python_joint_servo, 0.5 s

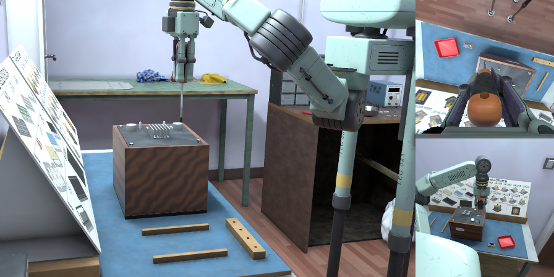R joints -43 116 60 101 57 111 94, 613 -106 304, 0 0 -100, -27 96 0, 28. Torso joints 612. Base. Camera 868 1120 441, -25 -94 -24, -97 25 4
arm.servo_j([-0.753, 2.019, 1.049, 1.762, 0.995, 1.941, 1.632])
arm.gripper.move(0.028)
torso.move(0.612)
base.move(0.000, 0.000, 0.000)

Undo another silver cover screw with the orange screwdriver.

arm.servo_j([-0.810, 2.107, 1.101, 1.757, 0.926, 1.864, 0.599])
arm.gripper.move(0.000)
torso.move(0.611)
